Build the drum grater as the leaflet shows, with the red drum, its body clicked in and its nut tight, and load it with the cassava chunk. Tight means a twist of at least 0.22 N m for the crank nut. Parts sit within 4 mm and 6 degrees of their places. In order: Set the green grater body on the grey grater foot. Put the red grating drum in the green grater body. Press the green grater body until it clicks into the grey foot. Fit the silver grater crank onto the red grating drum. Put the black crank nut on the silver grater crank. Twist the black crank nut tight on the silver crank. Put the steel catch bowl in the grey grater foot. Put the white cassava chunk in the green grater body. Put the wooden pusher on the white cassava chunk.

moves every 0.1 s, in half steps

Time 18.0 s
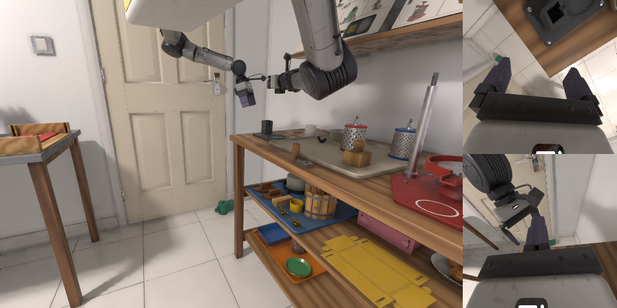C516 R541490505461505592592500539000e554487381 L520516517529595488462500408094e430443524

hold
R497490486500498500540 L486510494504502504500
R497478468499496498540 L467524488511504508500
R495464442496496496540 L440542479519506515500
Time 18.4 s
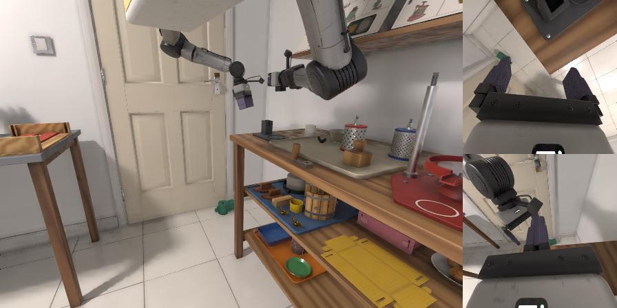C516 R541486500460506591591500540000e557487378 L515519516525597493460504409094e429443524

R495452418493496495540 L419558471526510525500
R494454398490496494540 L407566466530512528500
R493466387487498493540 L401568467530512529500
R495492384484504495540e516520398 L397568469529512530500
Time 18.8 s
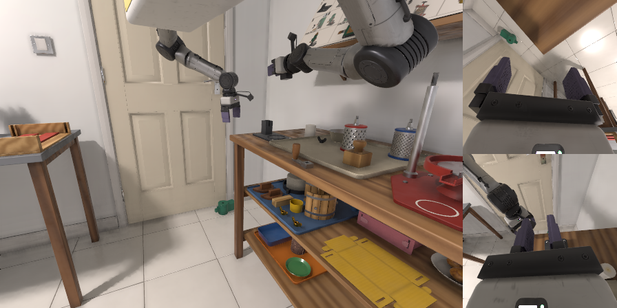C516 R540478478459516590591498541031e575480360 L495533509504599513450514414094e425446522

R498520385477512498540 L395568470526514529500
R507546389467522501540 L396568472523514529500
R516560398461532502540 L397568473521516528500
R521558409456540506540 L398568475518516527500e497532486
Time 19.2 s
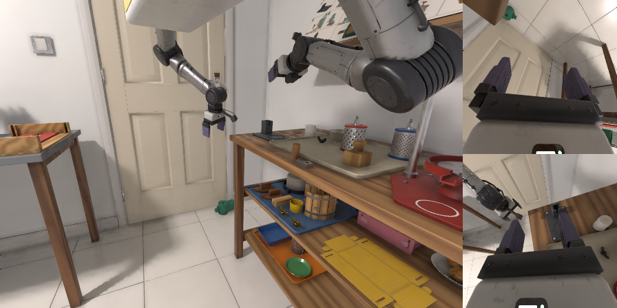C516 R542488455476539589597507523067e569491338 L472549502486594530438515423094e422453519

R523544417452546511500 L396568476517516525500
R525522425451550513500 L400566479513518522500
R524502432452550515500 L402566478507518519500
R520488441458542514500 L402568478504518516500
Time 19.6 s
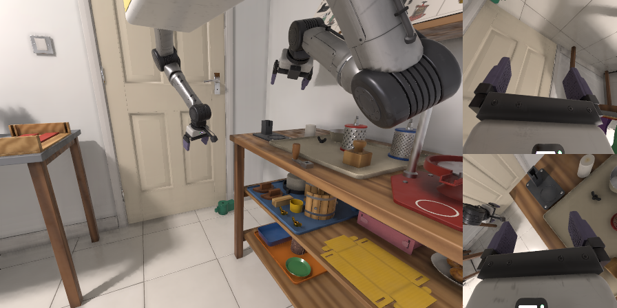C516 R547491439500567575597519483093e561496332 L450563497476588540426511434094e421460515

R516482452463536512500 L399568477503520514500
R512482465472526507500 L402568473499522512500
R506488477482516504500 L402568473496522509500e489532474
L403568472495522507500e490534471
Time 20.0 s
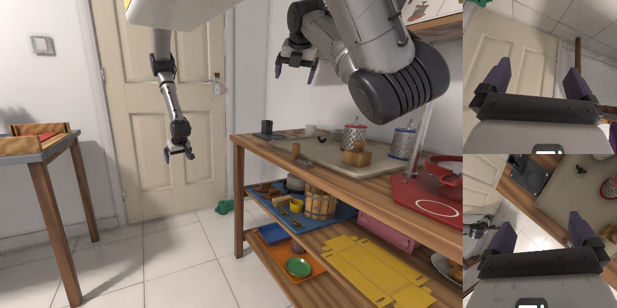C516 R549487432508578562592519464093e562496336 L428579492476587544415504447094e418468509

R501500497496502502500 L406566473495522503500e488538468
L417558472495520503500
R500500500500500500500 L431548479495516503500
L450534485496512500500
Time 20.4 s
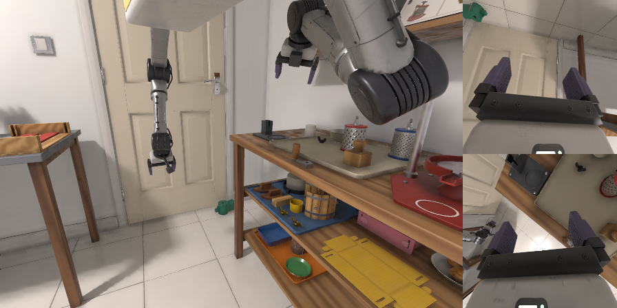C516 R549488432508579561591519464093e562496337 L412591486481588543409500459094e415476502

L468522489497508499500
L485510496
hold
hold
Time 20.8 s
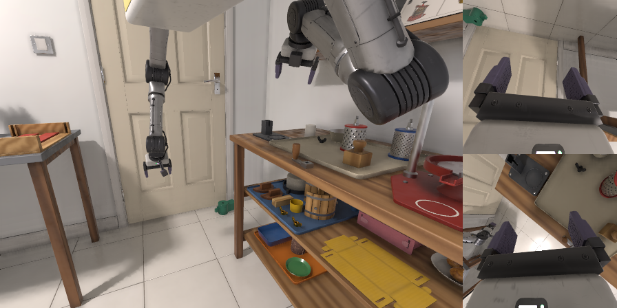C516 R549488432508579561591519464093e562496337 L409593485482588543408500461094e414478500

L500500500
hold
R500506500e498508501 L500508500e502508499
R501518502e498520501 L502520499e503520501
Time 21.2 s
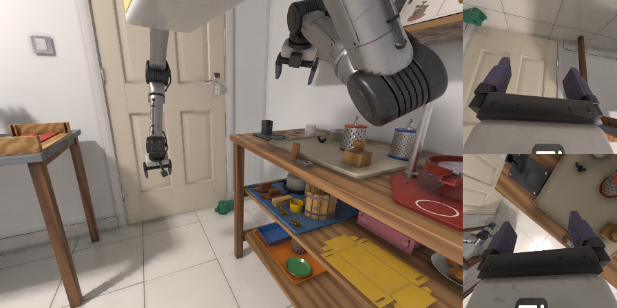C516 R549489432508579561591519464093e562496337 L408594485482588543408500461094e414478500

R500532500e498534501 L502532499e501534502
R500544500e499542498 L500542500e502542499
R500554500e496544493 L498552501e502550495
R500548500e497542495 L500548500e502548495
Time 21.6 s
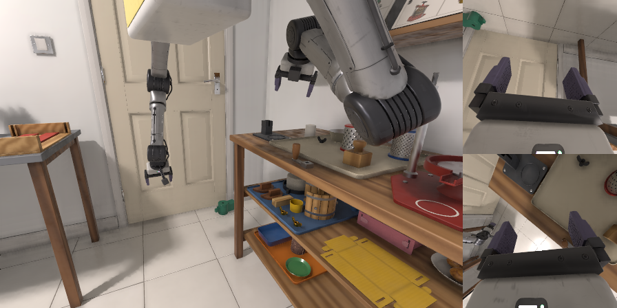C516 R549499432508579561591519464093e561504336 L408604485482588543408500461094e415487499

R499540498e499540498 L500542500e499542498
R500538500e500540500 L500538500e500540500
R500540500e500540500 L500540500e500540500
R500540500e500540500 L500540500e500540500
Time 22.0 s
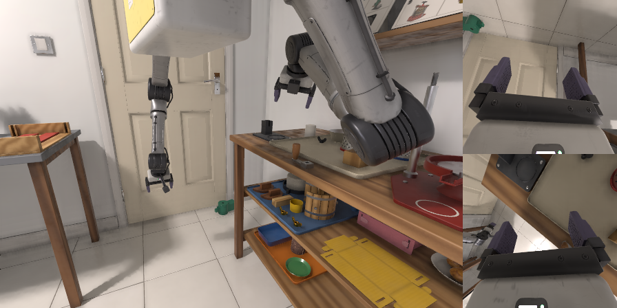C516 R549508432508579561591519464093e561513336 L409613485482588543408500461094e415496499

R500540500e501540502 L500538500e500540500
R500540500e500542500 L500540500e500540500
R498540501e501542502 L501540502e500540500
R498540501e501542502 L500540500e500540500
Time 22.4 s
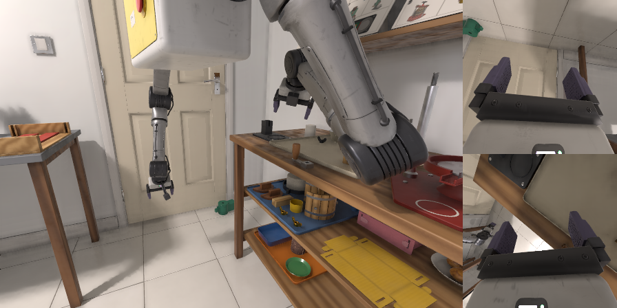C516 R549515432508579561591519464093e561522336 L409621485482588543408500461094e415505499

R500538500e501540502 L500538500e500540500
R502532499e502538504 L500532500e497536504
R500522500e504532507 L500522500e496526506
Re503516505
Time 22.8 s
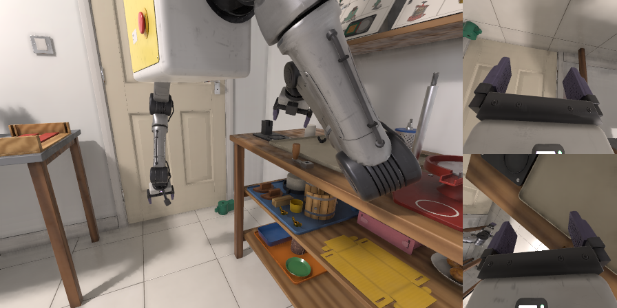C516 R549522432508579561591519464093e561530337 L409628485482588543408500461094e415513500

hold
hold
hold
hold
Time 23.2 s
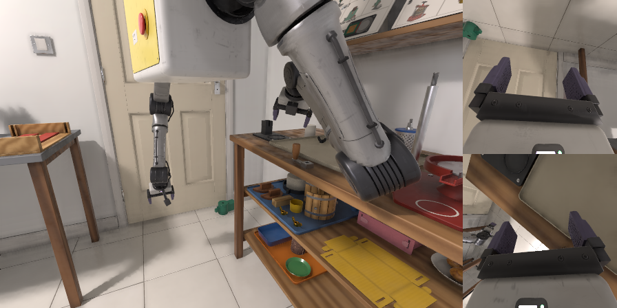C516 R549522432508579561591519464093e561531337 L409628485482588543408500461094e415513500

hold
B500503496
B501508490
B502513484
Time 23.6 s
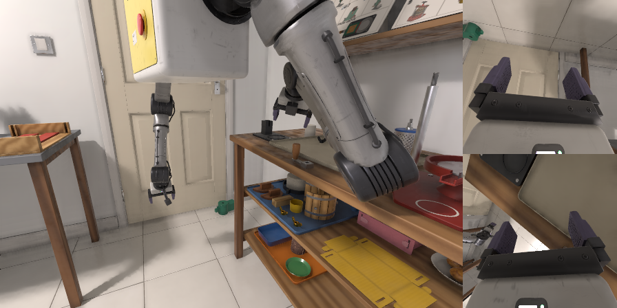C516 R549522431509579561591519463093e560531337 L409628486483589543407500462094e415513502

R500500504 L499500507 B503518478
B504523472
B504529466
B503534461
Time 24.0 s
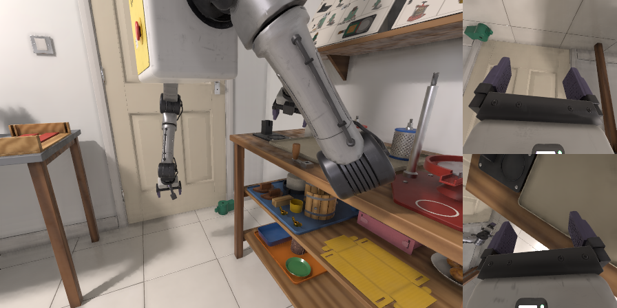C516 R549522434514579560587519454093e553531339 L416628503487588545404500472094e422513515

B503539455
B503544450
B501550446
B498554442
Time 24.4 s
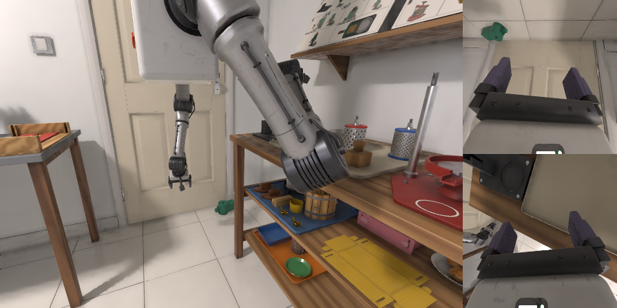C516 R547522439524579557579519441093e537531344 L426628528494588546401500487094e433513537

B496558438
B493562435
B489565432
B486567430
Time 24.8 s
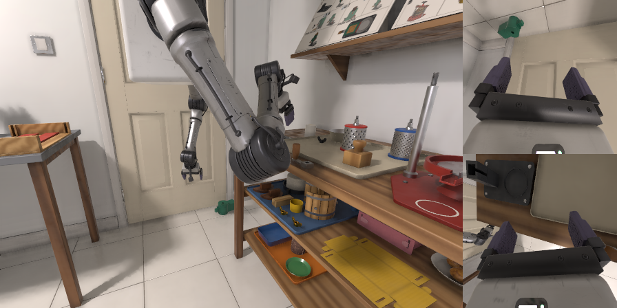C516 R540522446534579551565519427093e512531354 L439628558503588547400500507094e448513564

B482569428
B477569427
B473568427
B470566428
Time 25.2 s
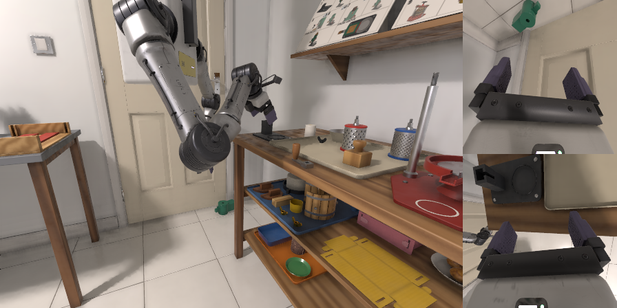C516 R528522455545579542548519414093e481531371 L453628586514588545404500529094e465513590

B466563428
B464560429
B462557430
B460552432
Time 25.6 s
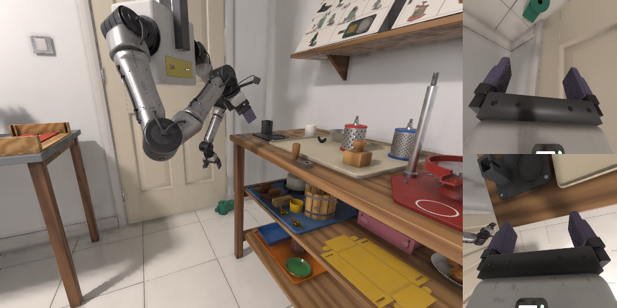C516 R511522463553579532528519406093e449531392 L467628607523588541413500549094e480513609

B460547435
B461541440
B462536444
B465532447
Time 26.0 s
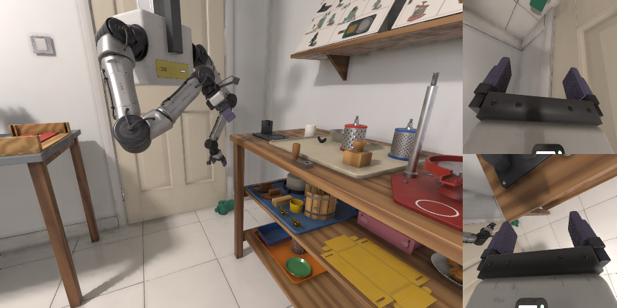C516 R495523470558579522511519402093e420531412 L477628619530588536423500564094e491513620

B467527451
B469522457
B473519462
B478515468
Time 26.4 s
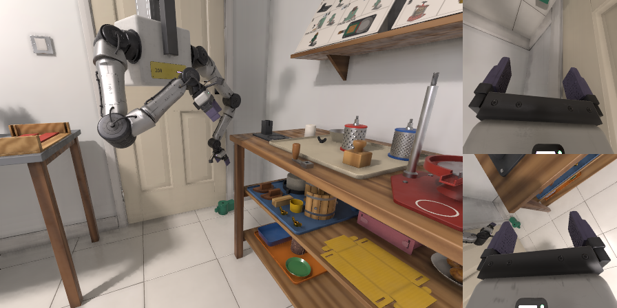C516 R483523474560579515499519402093e399531428 L482628625534589532431500572094e498513624

B481511474
B485508480
B490506486
B495503492
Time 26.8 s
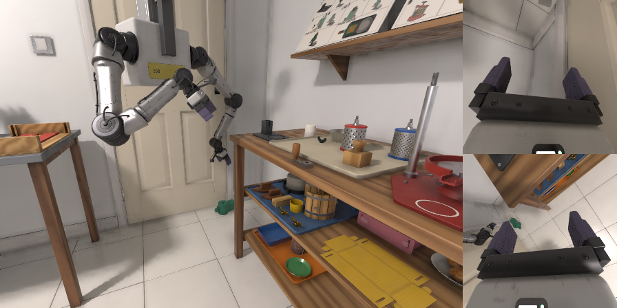C516 R476523477561579511493519402093e390531436 L485628627536588530436500576094e501513625

hold
hold
hold
hold
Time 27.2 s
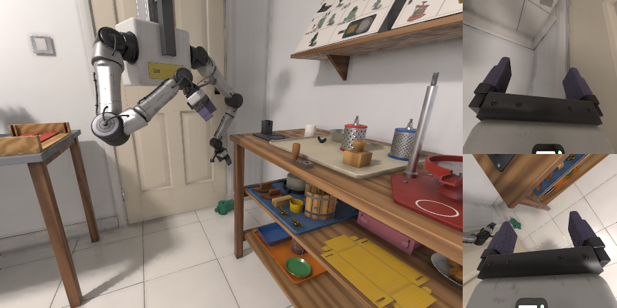C516 R476522476561579511493519402093e389531436 L486628626536588530436500577094e502513625

hold
hold
hold
hold
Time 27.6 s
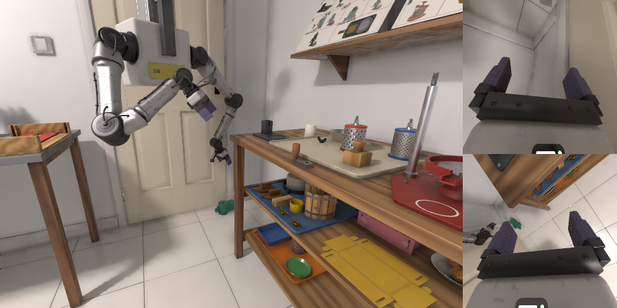C516 R476522476561579511493519402093e389531436 L486628626536588530436500577094e501513625

R500504500 L500504500
R500512500e500512500 L500512500e500512500
R500522500e502522499 L500520500e501522502
R500528500e502532499 L500528500e501530502
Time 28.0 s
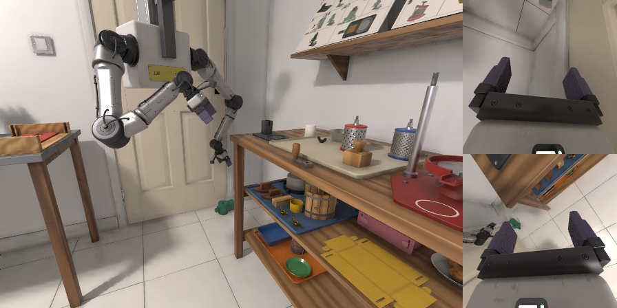C516 R476525476561579511493519402093e389533436 L486631626536588530436500577094e501515625

R500536500e500536500 L500536500e500536500
R500544500e496542502 L500546500e498544496
R500552500e492544502 L498552501e496548496
R500550500e494542501 L500548500e496546497
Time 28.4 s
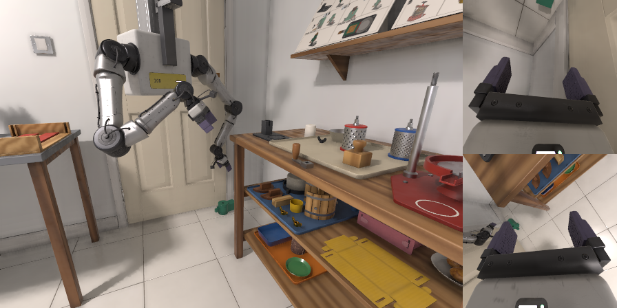C516 R476536476561579511493519402093e388542437 L486642626536588530436500577094e501525624

R498542501e498540501 L500542500e500542500
R500538500e500540500 L500538500e500540500
R500536500e502540499 L502536499e501538502
R500538500e502540499 L500538500e501538502
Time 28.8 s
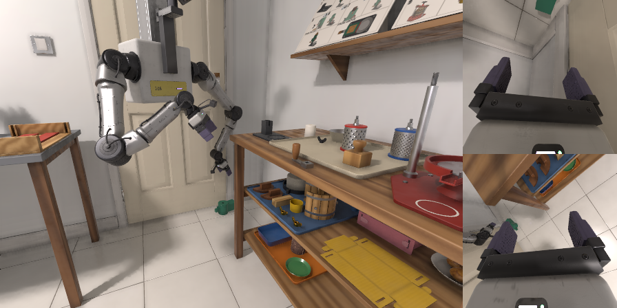C516 R476545476561579511493519402093e388551437 L486650626536588530436500577094e501534624

R500542500e500542500 L500542500e500542500
R500546500e498544501 L500544500e499544498
R500542500e500542500 L500542500e500542500
R500540500e500542500 L500542500e500542500
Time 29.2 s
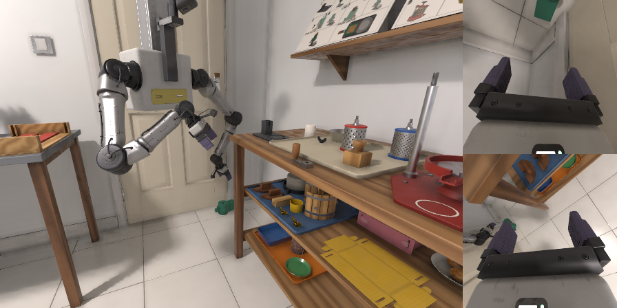C516 R476554476561579511493519402093e388560437 L486660626536588530436500577094e501543624

R500540500e502542499 L500540500e500540500
R500542500e500542500 L500542500e500542500
R500540500e502540499 L500540500e500540500
R500542500e500540500 L500540500e500540500
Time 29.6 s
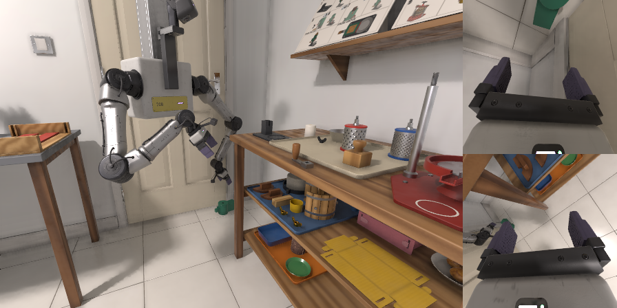C516 R476563476561579511493519402093e388569437 L486669626536588530436500577094e501552624

R500540500e500540500 L500540500e500540500
R500540500e500540500 L500540500e500540500
R500540500e500540500 L500540500e500540500
R500540500e500542500 L500540500e500540500
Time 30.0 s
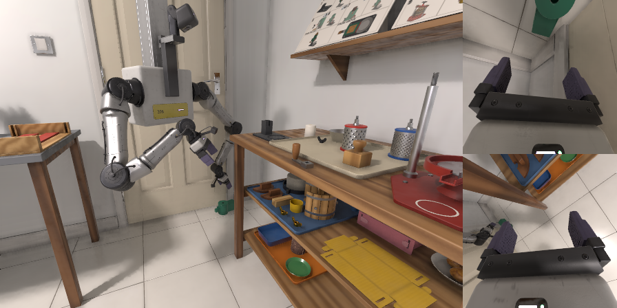C516 R476572476561579511493519402093e388578437 L486678626536588530436500577094e501561624

R500538500e503542501 L500540500e501540502
R500538500e503542501 L500540500e501540502
R500542500e500542500 L500542500e500542500
R500542500e500540500 L500540500e500542500
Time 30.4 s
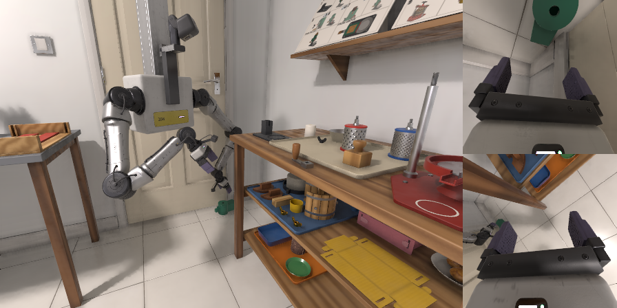C516 R476580476561579511493519402093e388587437 L486685626536588530436500577094e501570624

R500540500e500540500 L500540500e500540500
R500538500e502540499 L500538500e503538501
R500534500e505540497 L500532500e504536504
R500524500e508532498 L501524502e505526506
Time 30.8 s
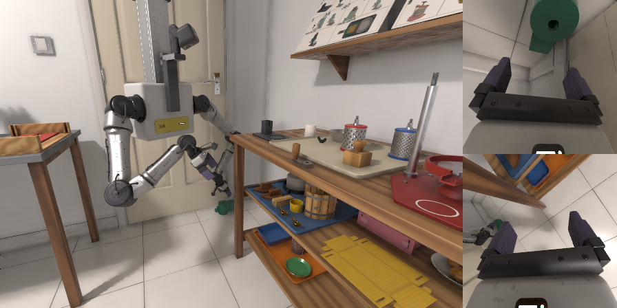C516 R476589476561579511493519402093e389596436 L486694626536588530436500577094e501578624

R500514500e504520500 L503516501e504516503
hold
hold
R500502500
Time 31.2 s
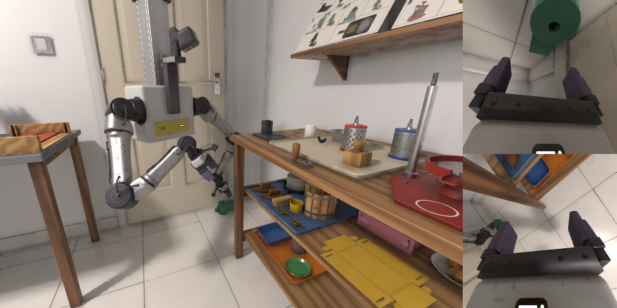C516 R476590476561579511493519402093e389598436 L486695626536588530436500577094e502580625

hold
hold
L493508499495502507500
L486520498487506518500
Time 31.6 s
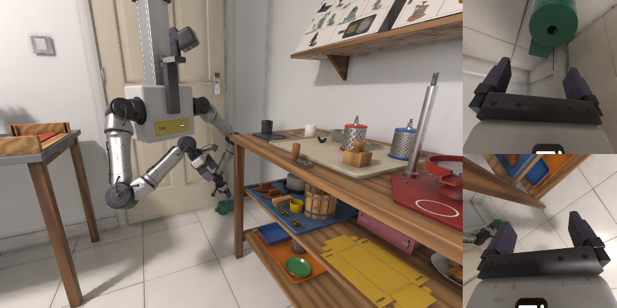C516 R476590476561579511493519402093e389598437 L485697626533591527437500577094e501580625

L479538497478508531500
L472554494471510539500
L477562494473510536500
L481564498480508528500
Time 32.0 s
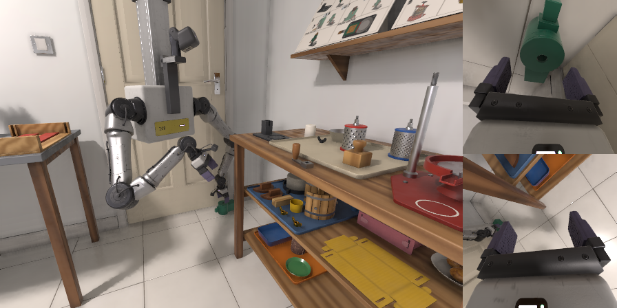C516 R476590476561579511493519402093e389598437 L480709625510599507442500582094e499583625

L488552499489504514500
L494536501496502506500
L500528500
L504528500
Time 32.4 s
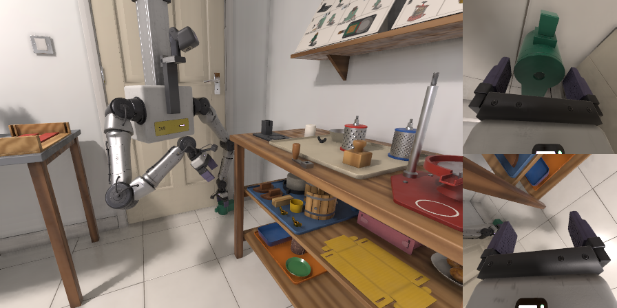C516 R476590476561579511493519402093e389598436 L479717625505600504444500583094e492589622

L504528500
L503528501
L500530500
L498528501
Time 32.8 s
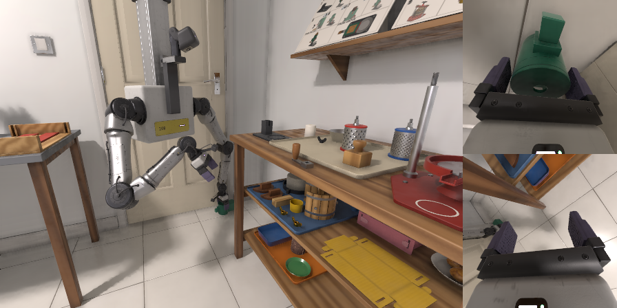C516 R476590476561579511493519402093e389598436 L480722625505600504444500583094e485595619

L501522502
L501514502499500498460
L503508501499500498460
L501502502500500500460
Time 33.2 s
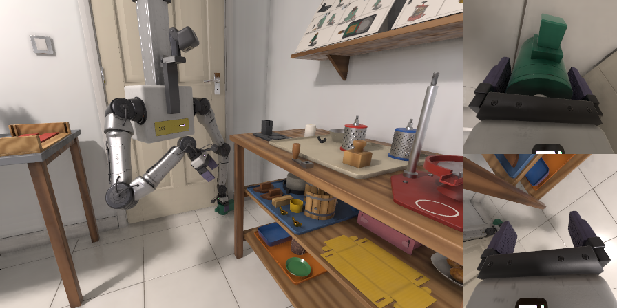C516 R476590476561579511493519402093e389598436 L480726626505600503444500583094e479598618

hold
hold
L502500499500500500460
L500500500500500500490
L500500500500500500490
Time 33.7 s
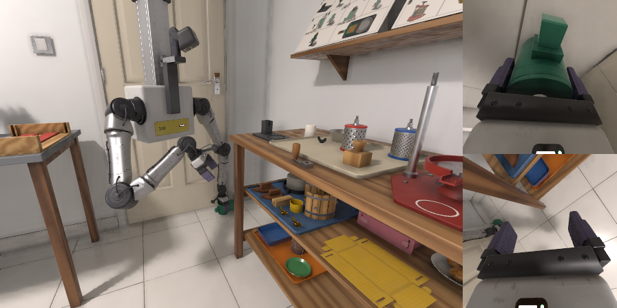C516 R476590476561579511493519402093e389598437 L480726626505600503444500583082e480598617

L502498499500500500490
L500486496
L497470495
L492458488e562466507
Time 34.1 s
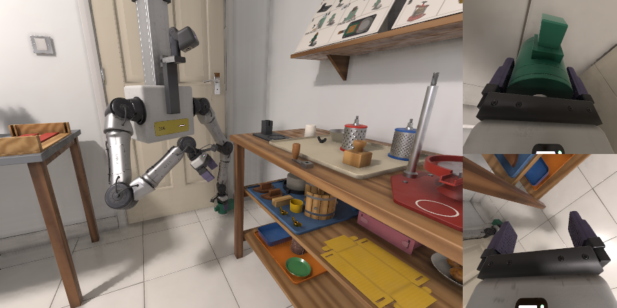C516 R476590476561579511493519402093e389598437 L479723624505600503444500583082e485595619

L485452479
L473456464
L463464454
L454474445
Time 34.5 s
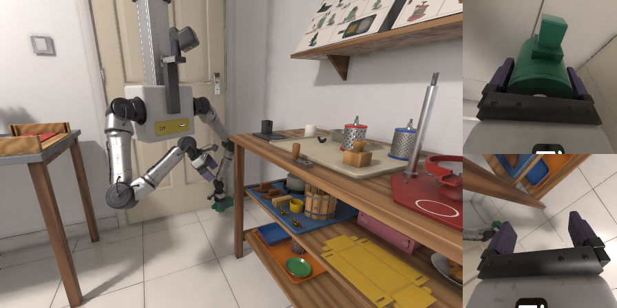C516 R476590476561579511493519402093e389598437 L473713616505600504444500583082e495590619

L453480441
L452486439
L457490441
L465494453
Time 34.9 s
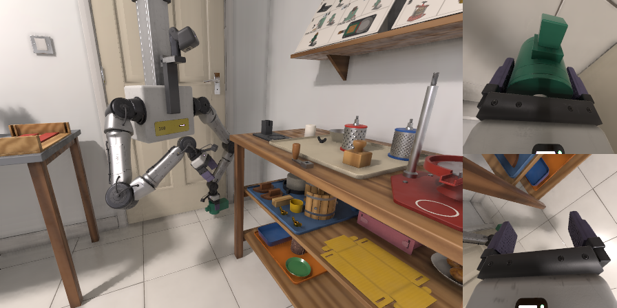C516 R476590476561579511493519402093e389598437 L463711603505600503444500583082e496591615

L475496468
L486496485e501510484
L496498496e502504490
L502498499
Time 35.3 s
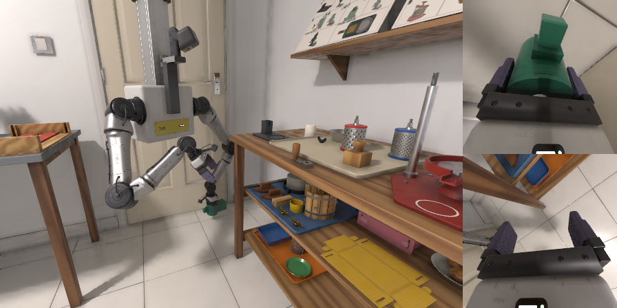C516 R476590476561579511493519402093e389598437 L460710600505600503444500583082e495593612

hold
hold
hold
hold
R500496500 L501494502
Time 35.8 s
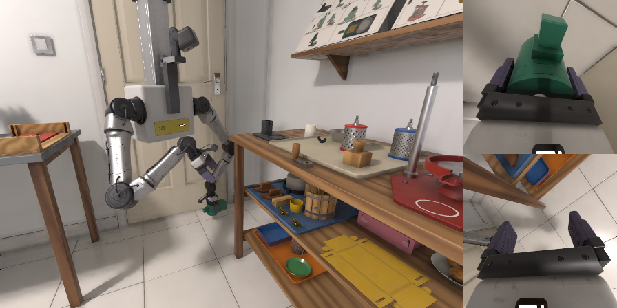C516 R476590476561579511493519402093e389598437 L460710599505600503444500583082e495593612

R501490502e502490499 L501488502502500499500e501490502
R503484501e500482500 L501482502e500482500
R502478499e498476501 L500476500e499476498
R500472500e498472501 L500470500e500470500
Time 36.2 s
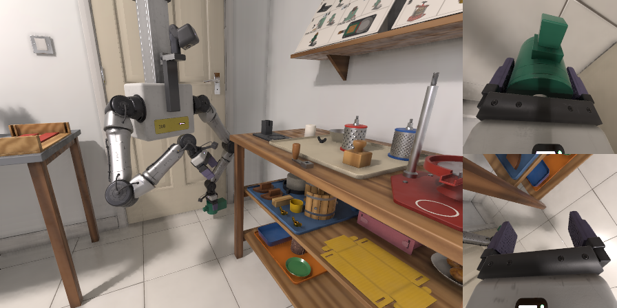C516 R476587476561579511493519402093e389595436 L460708600505600504444500583082e495590612

R498466501e500464500 L500462500e502464499
R500460500e500460500 L500456500e503458501
R502454499e504458498 L503452501e504454503
R501448502e508456498 L503448501e505452506
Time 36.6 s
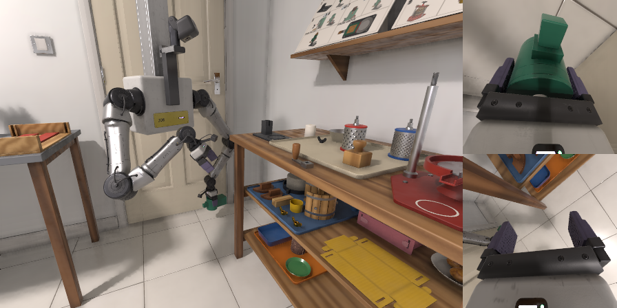C516 R476578476561579511493519402093e390586436 L460698599505600504444500583082e496581612

R501452502e506456499 L501450502e504454504
R500456500e502458499 L500454500e503456501
R500460500e500460500 L499458498e500458500
R500460500e498460501 L499458498e500458500
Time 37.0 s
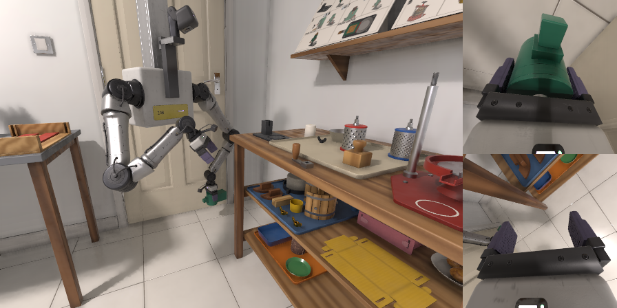C516 R476568476561579511493519402093e391577436 L461688599505600504444500583082e496571613

R500460500e498458501 L498458501e500458500
R500460500e498458501 L501456502e500458500
R500458500e500458500 L501454502e501456502
R500456500e502458499 L500454500e504456503
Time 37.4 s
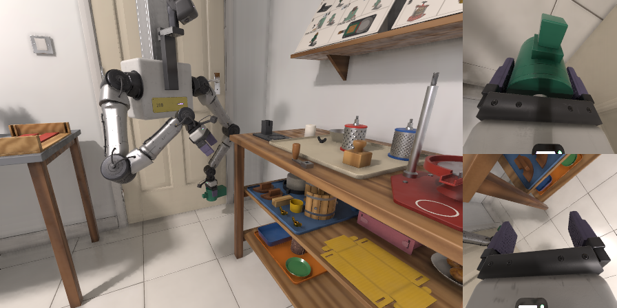C516 R476559476561579511493519402093e390568436 L460679600505600504444500583082e496562613

R501458502e502460499 L500458500e501458502
R501462502e500460500 L500460500e500460500
R500464500e498460501 L500460500e500460500
R500462500e498460501 L500458500e502458499
